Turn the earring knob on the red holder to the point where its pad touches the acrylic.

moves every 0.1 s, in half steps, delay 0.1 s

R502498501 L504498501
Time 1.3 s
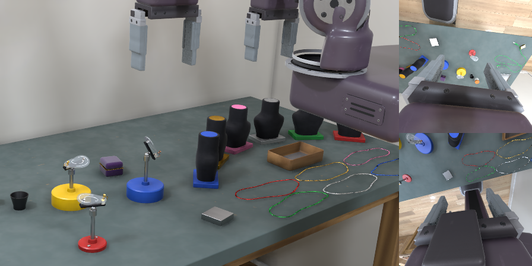C519 R543570593499600499579501562094e589461582 L492562525501600499422500438094e537452516

L502498501
R504500499 L500502500499494502500
L496506499499486502500
L490510497499478502500
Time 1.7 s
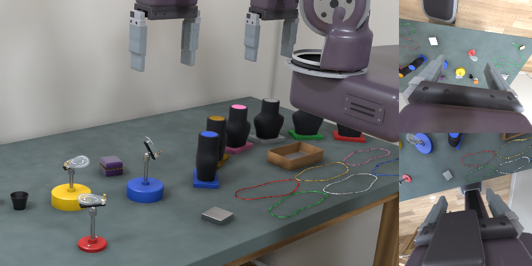C519 R543570593500600499579501562094e589461582 L492562525500600499424500435094e537452516

L484516497499468504500
L480522498500460506500
R502498501 L475526499500452508500
L471532497501444509500
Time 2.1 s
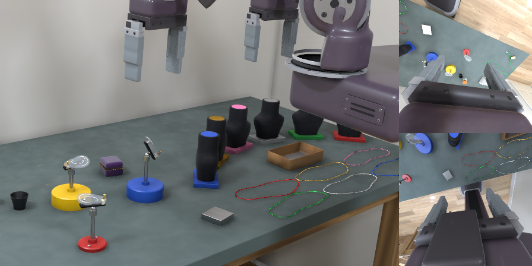C519 R543570593500600499579501562094e589461582 L487567524498600498444497417094e532454517

L470536497503438509500e453518508
Re496498501 L469540499503434509500e447520508
L468544501507428511500e449526509
Re500502500 L470548501509424511500e448530507
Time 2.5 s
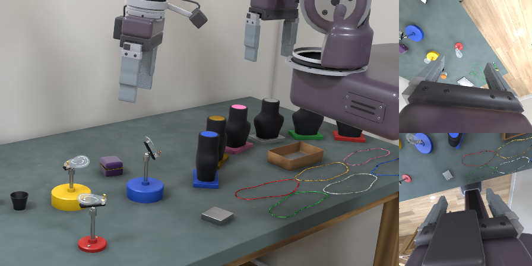C519 R543570593500600499579501562094e589460582 L480576524492600498490497401094e521458519

L470550501512420510500e448536507
L472554504515418511500e448540505
Re500502500 L475556507517418512500e448540505
L479556508520416509500e450544505
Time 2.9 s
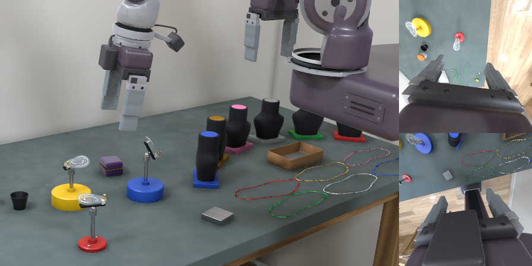C519 R543570593500600499579501562094e589460582 L473588524486599500549507413094e510466520

Re500504500 L482556509523418507500e451546503
L486556510523420505500e455548503
L490554512526424504500e460548500
L494550513527426502500e462548501
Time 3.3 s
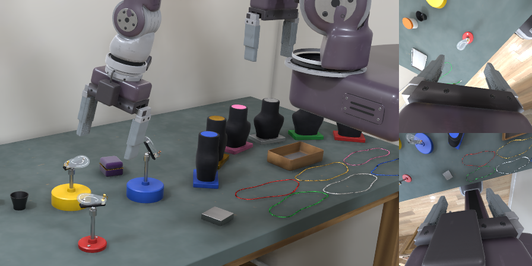C519 R543570593500600499579501562094e590461582 L468603527480598506592521468094e497479521

Re496500501 L498546514525430500500e462546501
L502544513525436500500
L502540513523442499500
L505534512521450498500
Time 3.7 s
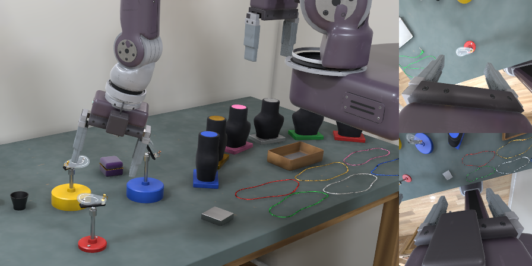C519 R543570593500600499579501562094e589461582 L468612530477596512597522515094e491486522

L505528510520458498500
L506522508516466497500
L506516506513474498500
L505510504509482499500
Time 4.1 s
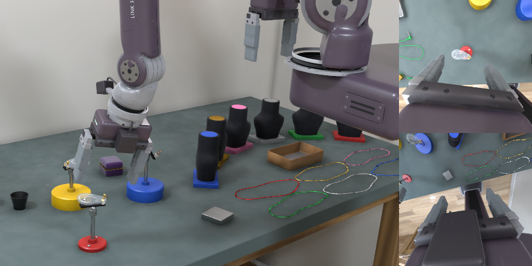C519 R543570593500600499579501562094e590461582 L468619532475595517588515546094e487493522

L504504501504490499500
hold
hold
L504498499500500500500
L504498501500500500477
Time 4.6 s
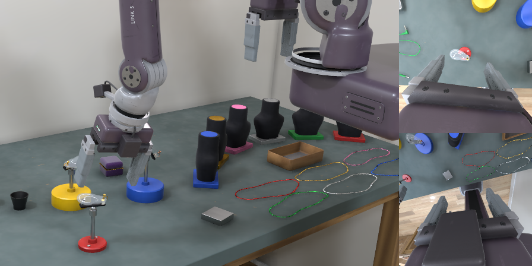C519 R543570593500600499579501562094e590461582 L468620532474595518585513552094e486495522

L504502501
L504510501501500498473
L503518503
L503522505498500499484
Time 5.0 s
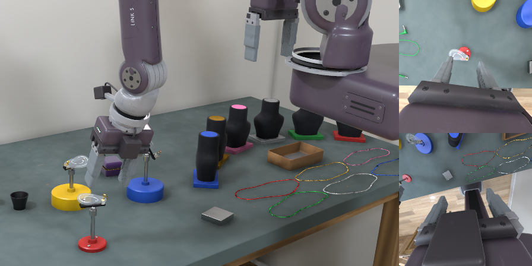C519 R543570593500600499579501562094e590461582 L469621533475595519585512552049e486497522

L501520504
L501516504500500500492
L499510502
L500504500
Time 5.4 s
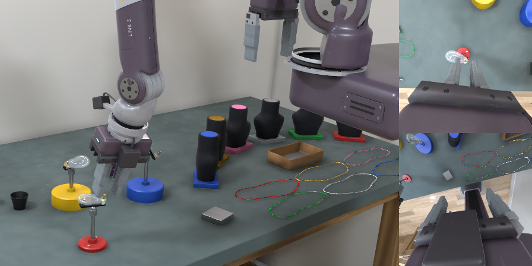C519 R543570593500600499579501562094e590461582 L468626534475595518585512552025e484501523

hold
L502498501
L502498501500500500493
hold
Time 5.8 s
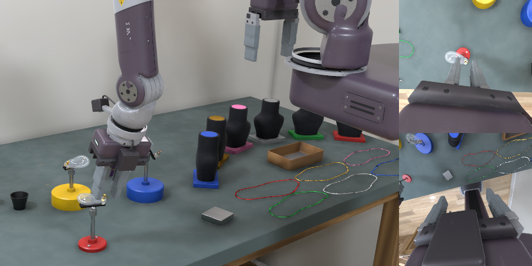C519 R543570593500600499579501562094e590461582 L468627534475595518585512552018e484502523

L503498499
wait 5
L504496499
L506494500
hold
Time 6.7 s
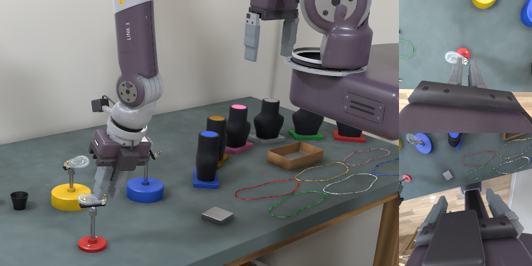C519 R543570593500600499579501562094e590461582 L468627534476595518585512552018e484502523

hold
hold
L500500500
hold
hold
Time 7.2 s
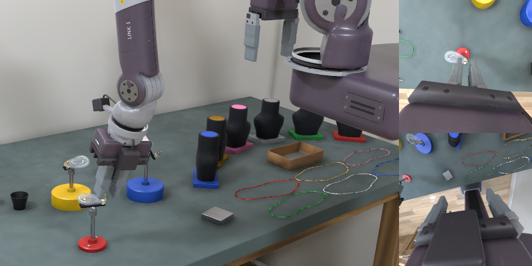C519 R543570593500600499579501562094e590461582 L468627534476595518585512552018e484502523

L502498501500500500497
hold
L502498501500500500497
L503498499500500500497
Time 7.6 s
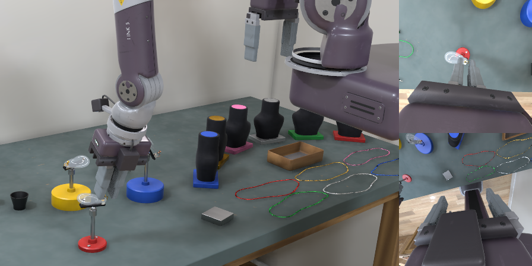C519 R543570593500600499579501562094e590461582 L468627534476595518585512552014e484502523

L503498499499500502497
L503498499499500502497
L502498501500500500500
L502496501500500500497
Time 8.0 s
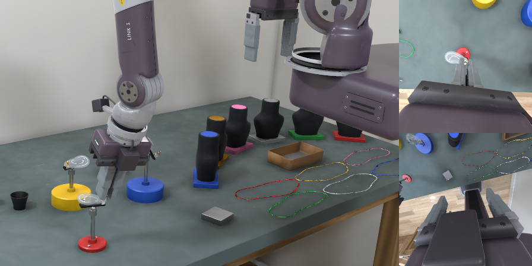C519 R543570593500600499579501562094e590461582 L468627534475595518585512552009e484502523

hold
hold
L504496501499506502500
L504498501492530506500
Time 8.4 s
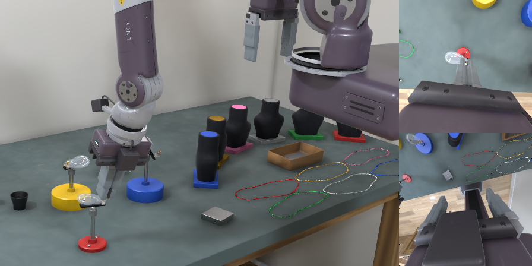C519 R543570593500600499579501562094e590461582 L468627534475595518585512551005e484502524

L504498501486556510500
L504498501481580515500
L504498499476596517500
L504498499473602519500
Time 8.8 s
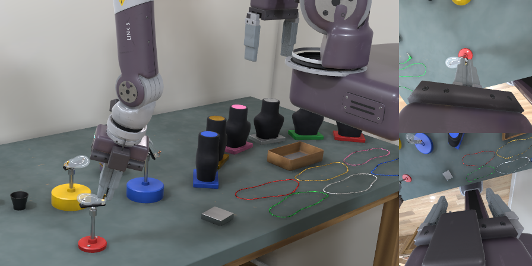C519 R543570593500600499579501562094e590461582 L468627534475595518596526494005e484502523

L504498499473602521500
L504498499473602519500
Re500502500 L504498499473602519500e496500501
L504498499473600519500
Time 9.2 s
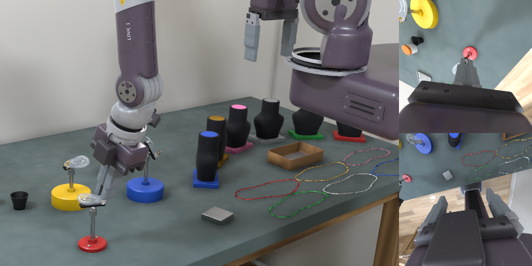C519 R543570593500600499579501562094e590461582 L468627534476595518565530430005e485502523

L504498499473600519500
L504498499473602521500
L504498499473602521500
L504498499471600518500
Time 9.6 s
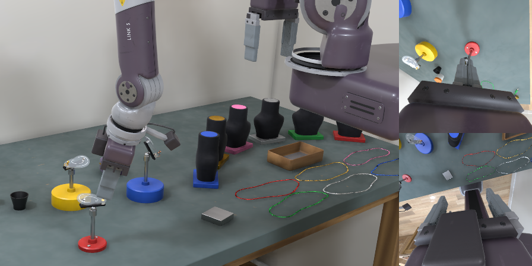C519 R543570593500600499579501562094e590461582 L468627534475595519482514403005e485502523

L504498499471600518500
L504498499473602519500
L504498499473602519500
L504498499473602521500
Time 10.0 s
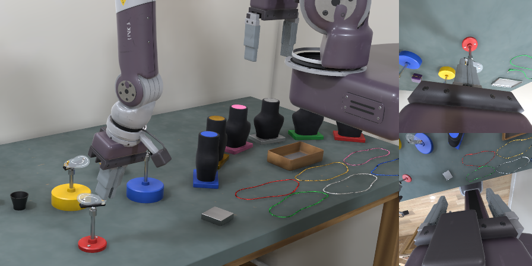C519 R543570593500600499579501562094e590461582 L468627534476595518418490443005e486502523

L504498499473602521500
L504498499473600519500
L504498499473600519500
Re500502500 L504498499473602519500e500500500
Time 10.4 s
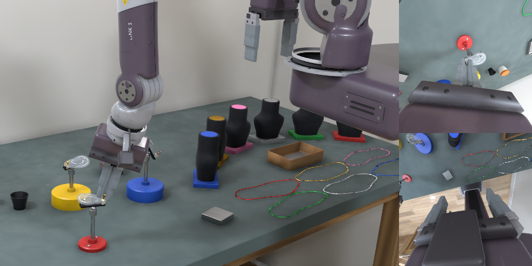C519 R543570593500600499579501562094e590461582 L468627534475595518404473510005e487502523

L504498499473602521500
L504498499473602521500
L504498499473602519500
L504498499473600519500
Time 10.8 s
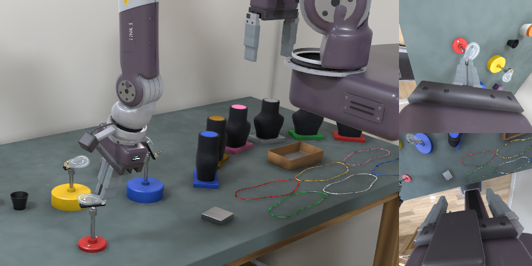C519 R543570593500600499579501562094e590461582 L468627534476595518445471579005e488502523

L504498499475598519500
L504498499478578516500
L504498499486556512513
L504498499492530504500
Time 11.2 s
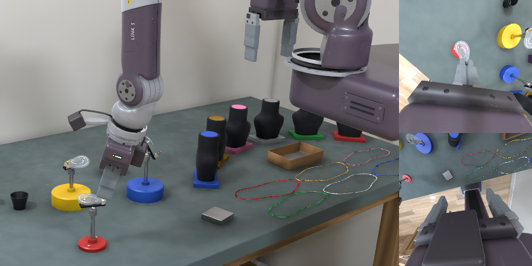C519 R543570593500600499579501562094e590461582 L468627534475595518509484598005e490503523

hold
hold
L502496501502494501500
L502496501510464495500
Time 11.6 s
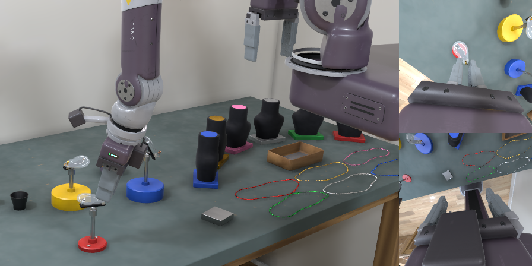C519 R543570593500600499579501562094e590461582 L468627534476595518517486598018e491503522

L502498501519432487500
L502498501524412483500
L503498499527402481500
L503498499527398481500
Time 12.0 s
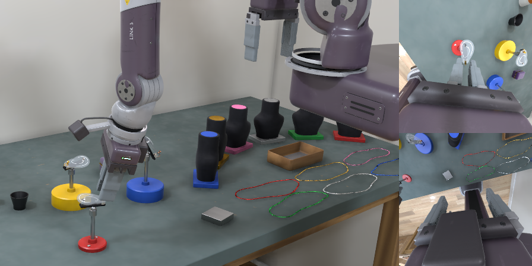C519 R543570593500600499579501562094e590461582 L468627534476595518463473589018e489503522

L503498499525398481500
L502498501525400481500
L504498501527400481500
L502498501527398481500
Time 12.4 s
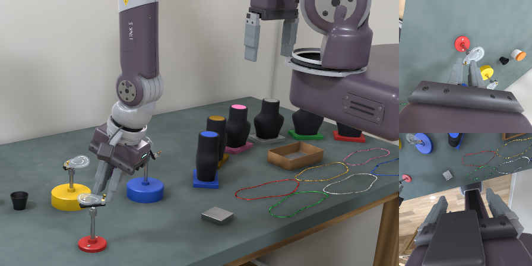C519 R543570593500600499579501562094e590461582 L468627534475595518409471530018e488502523

L503498499527398479500
L503498499527400481500
L504498499527398481500
L504498501527398481500
